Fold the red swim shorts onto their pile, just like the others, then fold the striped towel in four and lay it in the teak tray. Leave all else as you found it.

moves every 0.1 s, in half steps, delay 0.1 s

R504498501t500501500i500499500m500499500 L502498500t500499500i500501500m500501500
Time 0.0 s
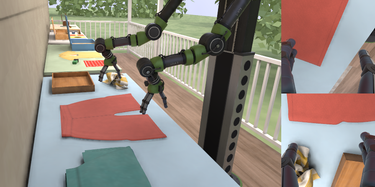C519 R452613652500600500417500444126t500425646i512574647m488574647e521533650 L522619544500600500583500556126t500575645i512426647m488426647e588536552

R502498498t500509500i500491500m500491500 Lt500491500i500509500m500509500
R500498500500502502500t500512500i500488500m500488500 Lt500488500i500512500m500512500
R498498500499504504500t500511500i500489500m500489500 L502500502498498502500t500489500i500511500m500511500
R494498499501506506500t500510499i500490499m500490499 L502500502498496502500t500489500i500511500m500511500
R492500499501508508500t500511500i500489500m500489500 L499500504498494502500t500489500i500511500m500511500
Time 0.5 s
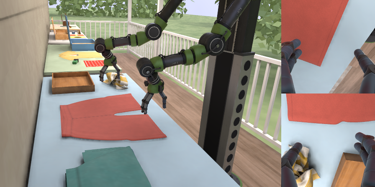C519 R452613652500600500416500445108t500436646i512562647m488562647e521533650 L522619544500600500583500556109t500564646i512438647m488438647e588535552

R490500499501512510500t500511500i500489500m500489500 L499498504498494502500t500489500i500511500m500511500
R486500498501514510500t500512500i500488500m500488500 L497498506496492503500t500489500i500511500m500511500
R484500500500516512500t500511500i500489500m500489500 L497498506496492503500t500489500i500511500m500511500
R480500499502518514500t500511500i500489500m500489500 L495498507495490505500t500489500i500511500m500511500
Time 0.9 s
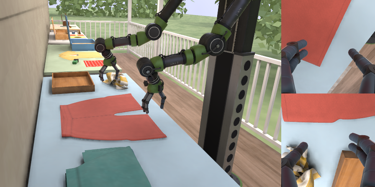C519 R450613652494600501413495451079t500451646i512547647m488547647e521533650 L521619545499600498581502559080t500549646i512452647m488452647e588536553

R478502499502522516500t500511500i500488500m500488500 L495498507495488505500t500489500i500511500m500511500
R476502499502524518500t500507500i500494500m500494500 L495498509493486505500t500489500i500511500m500511500
R472500498500526518500t500510498i500492499m500492499 L495498511493484505500t500490498i500508499m500508499
R472498500499530520500t500504500i500496500m500496500 L492498513493484505500t500497500i500503500m500503500
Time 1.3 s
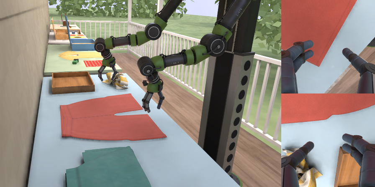C519 R446614652487599502409489459057t500462646i512536647m488536647e520533650 L520619546497600495577505563057t500538646i512463647m488463647e590537554

R470498500499532520500t500510498i500492499m500492499 L492498515493482505500t500491498i500507499m500507499
R469498502499536522500t500521494i500483496m500483496 L492496515495482505500t500481495i500515497m500515497
R467496502499538522500t500499500i500499500m500499500 L494496517495480505500t500501500i500501500m500501500
R469496502499542522500i500505501m500505501 L494496517495480505500i500496501m500496501
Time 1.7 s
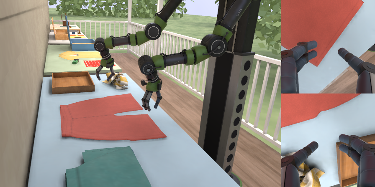C519 R441614652477597505405479475036t500474643i512527645m488527645e520532651 L518619548495599491571510570036t500526644i512472646m488472646e591538555

R469494502497542522500t500488503 L496496518495478507500t500511503
R471494502497542520500i500504501m500504501 L494494519495478507500
R473494503495542520500 L495494520495478505500
R475494503496544518500 L495494520495478505500
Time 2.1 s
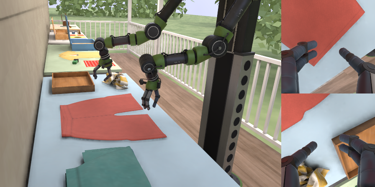C519 R435614653468594511405468497046t500468645i512531646m488531646e520532651 L517619551493599487562514577046t500532645i512469647m488469647e593539556

R477494503494544517500 L497494520498478504500
R480492501494544515500 L497494522497478506500
R482492502494544513500 L499494522499478506500
R486492502494544513500 L499494522499480504500
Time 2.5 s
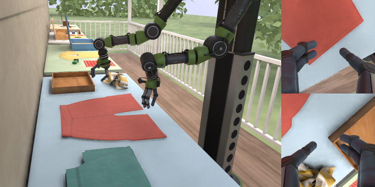C519 R431613654463591517411460520047t500467645i512532647m488532647e520532652 L516618554493598484552517584047t500533646i512469647m488469647e595540558

R486494502492544513500 L501492522499480504500
R488494502493546511500 L499492522499480504500
R490494503491546511500 L501492522501478504500
R490492501491546509500 L501492524501478504500
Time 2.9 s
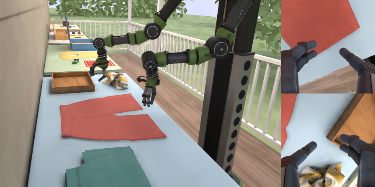C519 R428612654462589523421455542047t500467645i512532647m488532647e519532652 L515617558492598483542519589047t500533646i512469647m488469647e597541559

R492494501489544509500 L503492525502478502500
R494494499489544507500 L503492525502478502500
R496494499487544506500 L503490525502480502500
R496494498487544504500 L503490525504480502500
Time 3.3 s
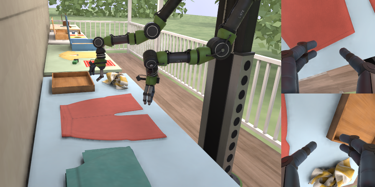C519 R426612654464589528438455565047t500467645i512532647m488532647e519532653 L515616562493598483529519594047t500533646i512469647m488469647e600542560

R497494496487544504500 L503490525504480502500
R499494494488544502500 L505492525504478502500
R501494494486546502500 L505492527504478502500
R501494492486546502500 L507490527506480503500
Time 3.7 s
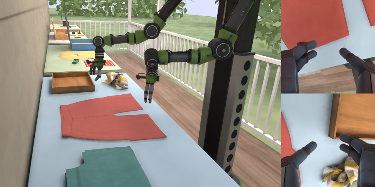C519 R425611654469590530455459579047t500467645i512532647m488532647e518531653 L515615565494598483519518597047t500533646i512469647m488469647e601542561

R501494492484544502500 L507488527506480501500
R501494490484544500500 L507488527506480501500
R502494488482544500500 L506490529506480501500
R502494486482544498500 L506490529506480501500
